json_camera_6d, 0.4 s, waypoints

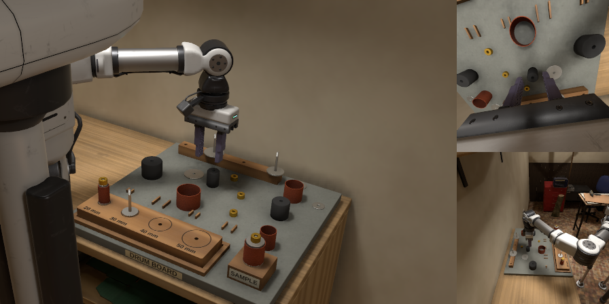R -44 4 1162, -8 89 45, -88 -27 39, 40. Base. Camera 1455, 7 -89 -46
{"arm": {"position": [-0.044, 0.004, 1.162], "rotation": [-0.466, 0.368, -0.805, -0.882, -0.271, 0.386], "gripper": 0.040}, "base": [0.000, 0.000, 0.000]}

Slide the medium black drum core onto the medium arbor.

{"arm": {"position": [-0.033, 0.018, 1.185], "rotation": [-0.466, 0.377, -0.800, -0.882, -0.270, 0.387], "gripper": 0.040}, "base": [0.000, 0.000, 0.000]}
